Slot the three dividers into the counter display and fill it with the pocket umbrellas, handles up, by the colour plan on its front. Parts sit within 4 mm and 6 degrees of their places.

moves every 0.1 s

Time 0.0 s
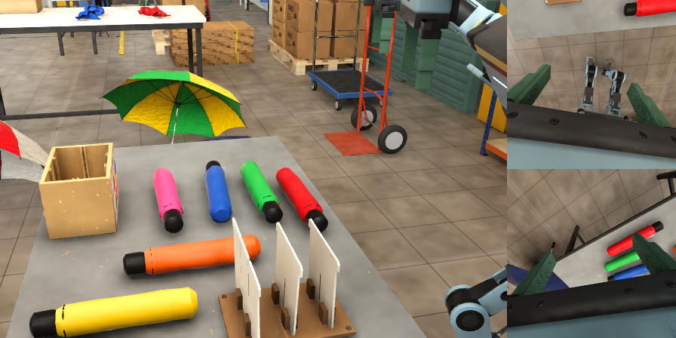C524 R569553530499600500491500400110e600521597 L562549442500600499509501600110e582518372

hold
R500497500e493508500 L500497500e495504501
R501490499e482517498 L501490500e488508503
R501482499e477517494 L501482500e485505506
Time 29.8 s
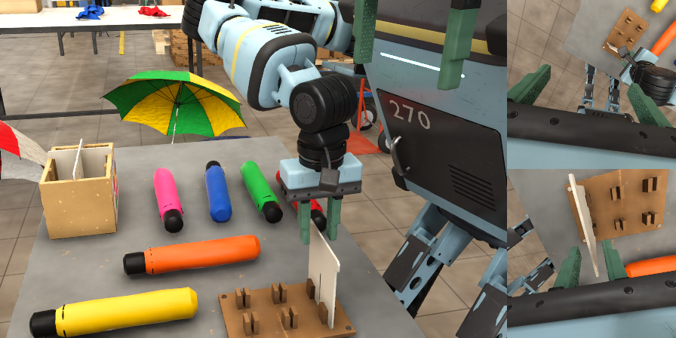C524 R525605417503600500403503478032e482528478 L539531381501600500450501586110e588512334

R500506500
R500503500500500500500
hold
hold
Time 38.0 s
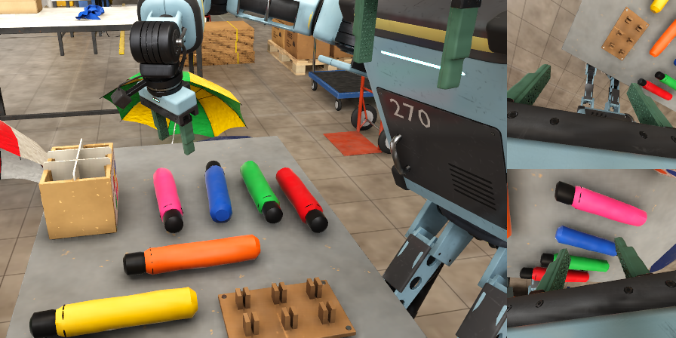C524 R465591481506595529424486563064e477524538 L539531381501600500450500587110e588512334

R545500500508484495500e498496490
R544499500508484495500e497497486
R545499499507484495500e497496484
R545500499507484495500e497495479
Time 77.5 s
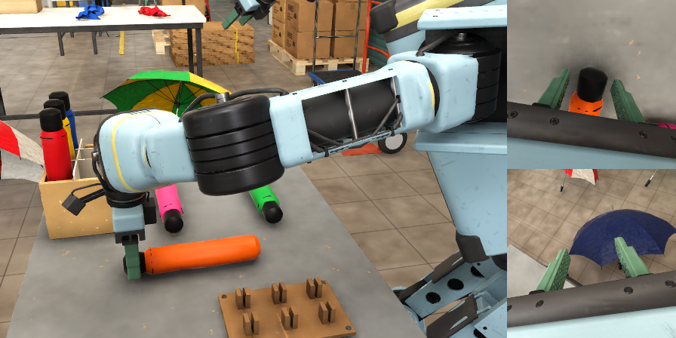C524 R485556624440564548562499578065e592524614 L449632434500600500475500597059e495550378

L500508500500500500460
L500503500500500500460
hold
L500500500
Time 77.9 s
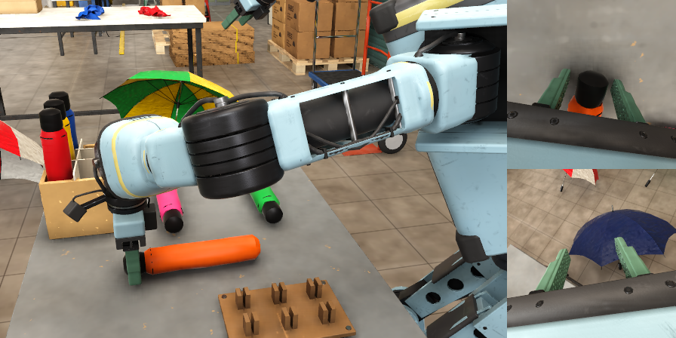C524 R485556624440564548562499578065e592524614 L449634434500600500475500597059e495551379

hold
L500500500500500500460
L500500500500500500490
L500500500500500500490
L500500500500500500490
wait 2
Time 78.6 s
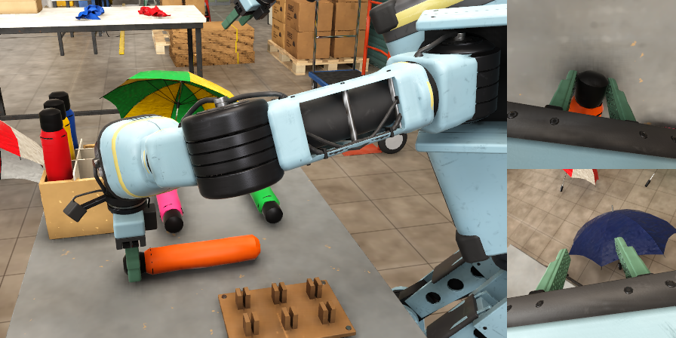C524 R485556624440564548562499578065e592524614 L449634434500600500475500597042e495551379

L500493500
L500484500500500501500
L499469503500500503500
L497457507499500505500
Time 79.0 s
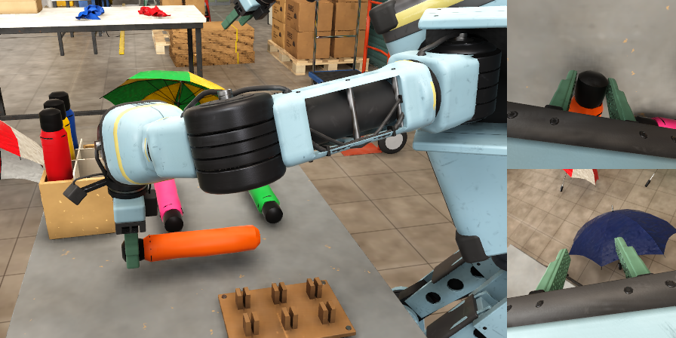C524 R485556624440564548562499578065e592524614 L448625435496600500475499597042e495548377

L493450512497500509500e499479500
L490450517496500513500e496478506
L489451523496500514500e495479510
L488452526496500515500e493481515
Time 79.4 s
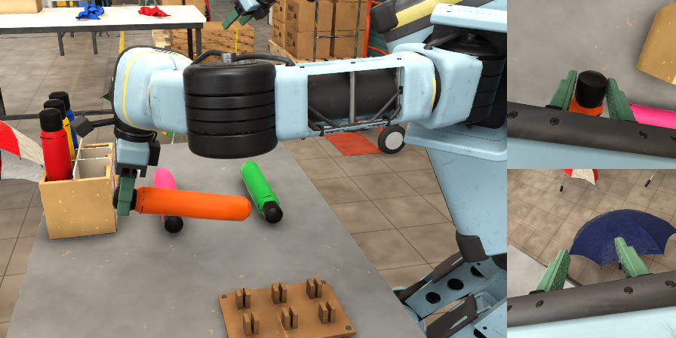C524 R485555624440564548562499578065e592524614 L444603443475597494475500597042e494539378

L486452527497500515500e492480519
L487453527496500514500e492479522
L486451527496500515500
L487453527497500515500
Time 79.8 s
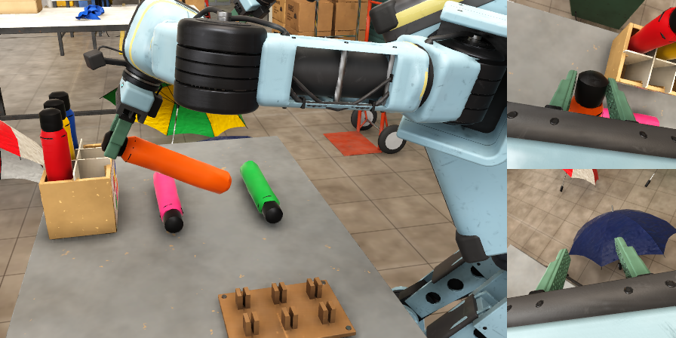C524 R485556624440564548562499578065e592524614 L437582455453587488475499597042e491531388

L487453527497500515500
L487452527496501515500e496479528
L487451527496501515500e498476529
L488451527496500515500e500476529
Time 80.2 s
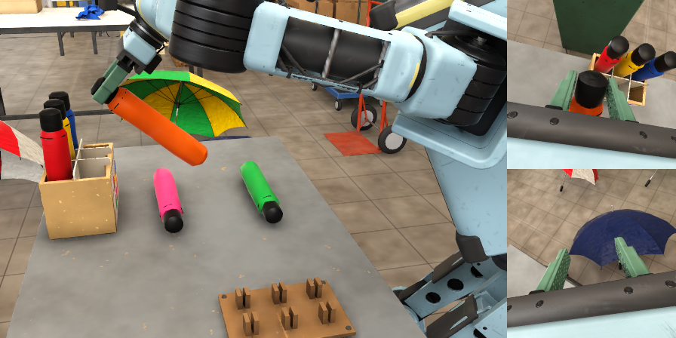C524 R485555624440564548562499578065e592524614 L431561467433573484476499597042e489522399

L488452528497500515500
L487456528496500516500
L486464530496501517500
L487474532496501518500
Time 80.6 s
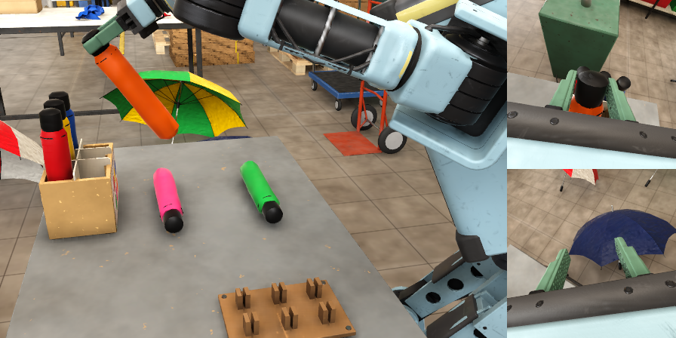C524 R485556624440564548562499578065e592524614 L425544480417553481477499597042e489514413

L487485532495500518500e502496536
L487493532495500518500e502501537
L487495532496501518500e502506536
L487497531496501517500e503509536
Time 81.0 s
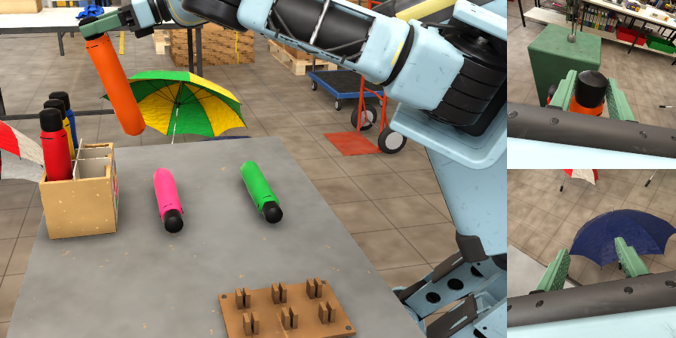C524 R485556624440564548562499578065e592524614 L419540494406526478477499597042e490515430

L489496528495500517500e505509534
L491496524495500517500
L494497516497501513500
L496499509498501509500
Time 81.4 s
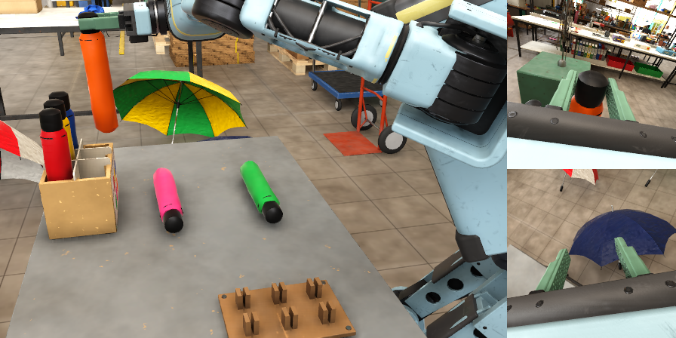C524 R485556624440564548562499578065e592524614 L416538503403503478478499597042e492519443

L498499504
L499501501499500501500
L500500500
hold
hold
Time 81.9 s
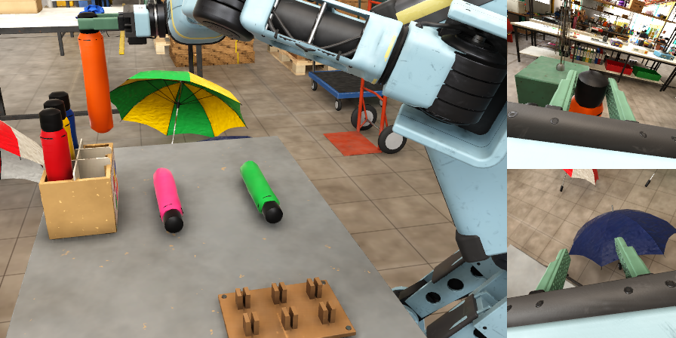C524 R485556624440564548562499578065e592524614 L415538504403501478478500597042e492520444

L498500498
L495502497
L492505496500500501500
L491508495
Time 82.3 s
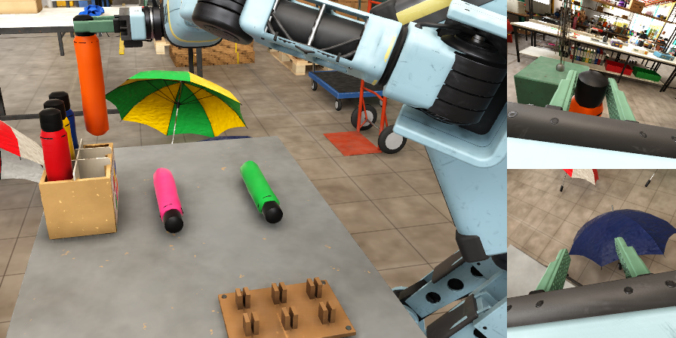C524 R485556624440564548562499578065e592524614 L413540502403500478478500597042e492521444

L493511496
L496513497
L498516499
L499519499
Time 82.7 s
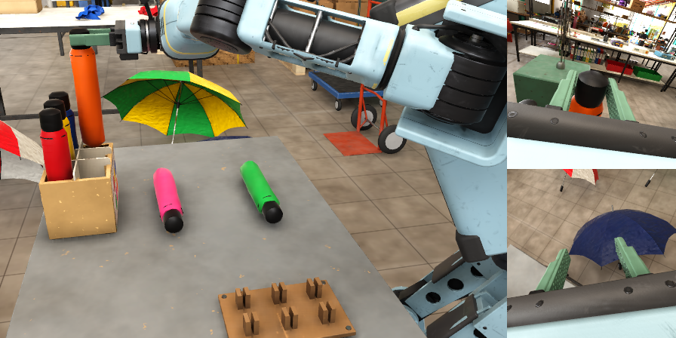C524 R485556624440564548562499578065e592524614 L411547501402500478478500598042e491525444

L500523500e499510506
L500528500
L501533501
L501536500
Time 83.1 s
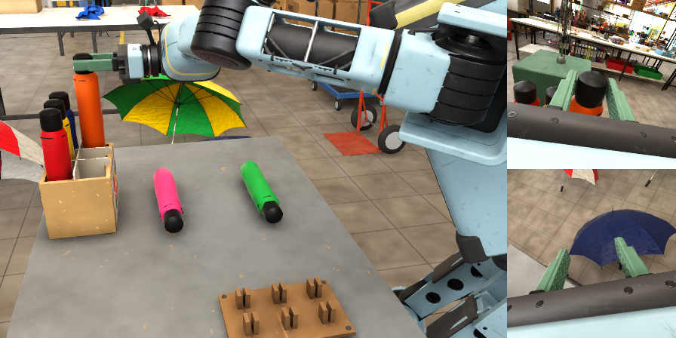C524 R485556624440564548562499578065e592524614 L411560501403500478478500597042e490532445

L500537500e500523508
L500535500e502519507
L500527500
L501520500
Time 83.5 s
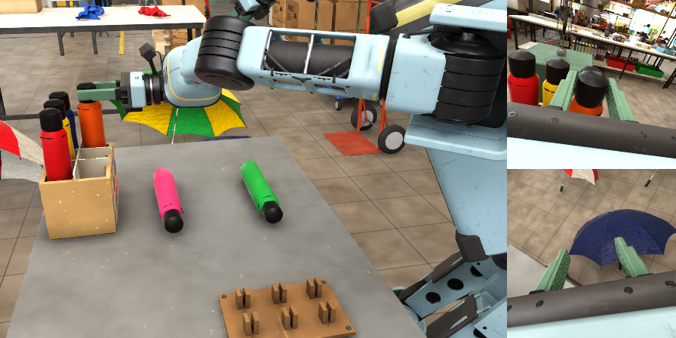C524 R485556624440564548562499578065e592524614 L411574501403500478478500597042e491541448

L501513500
L500507500500500500510
L500503500
hold
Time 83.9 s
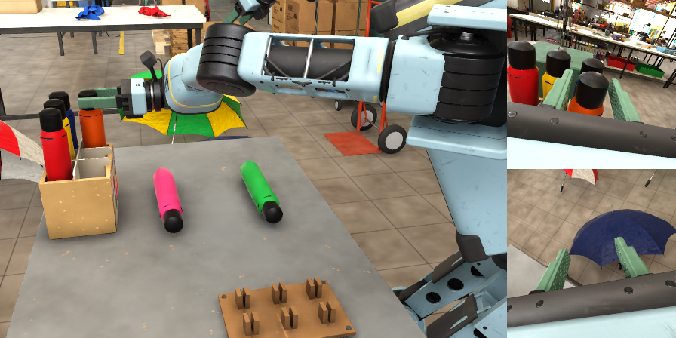C524 R485556624440564548562499578065e592524614 L411577501403500478478500597052e491543449

hold
hold
hold
hold
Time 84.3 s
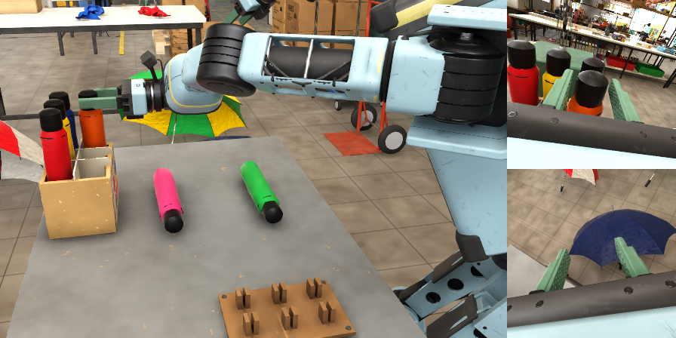C524 R485556624440564548562499578065e592524614 L411577501403500478478500597052e491543449

hold
hold
hold
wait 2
L500499500
